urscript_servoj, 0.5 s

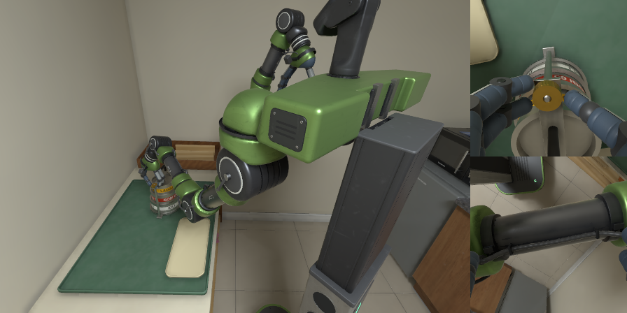R joints -5 80 126 -4 114 2, 275 -197 1513, 0 0 -100, 100 0 0, 126, tips 0 -75 146, 12 74 147, -12 74 147. L joints -4 36 78 -22 -81 -147, 720 218 1042, -1 -1 -100, 85 53 -1, 28, tips 0 23 145, 12 -22 147, -12 -22 146. Torso joints 699. Base. Camera -204 534 1697, 65 -59 -48, -66 -75 3
servoj([-0.0912, 1.3934, 2.1951, -0.0642, 1.9979, 0.0436]) # right
rq_move(0) # right
set_thumb([0.000, -0.075, 0.146]) # right
set_index([0.012, 0.074, 0.147]) # right
set_middle([-0.012, 0.074, 0.147]) # right
servoj([-0.0678, 0.6315, 1.3658, -0.3860, -1.4171, -2.5652]) # left
rq_move(198) # left
set_thumb([0.000, 0.023, 0.145]) # left
set_index([0.012, -0.022, 0.147]) # left
set_middle([-0.012, -0.022, 0.146]) # left
set_torso([0.699])
set_base([0.000, 0.000, 0.0000])

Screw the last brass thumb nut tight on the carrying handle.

servoj([-0.0926, 1.3946, 2.1958, -0.0649, 1.9965, 0.0445]) # right
servoj([-0.1135, 0.7796, 1.0966, -0.7139, -1.7790, -1.7943]) # left
set_base([0.000, 0.000, -0.0002])
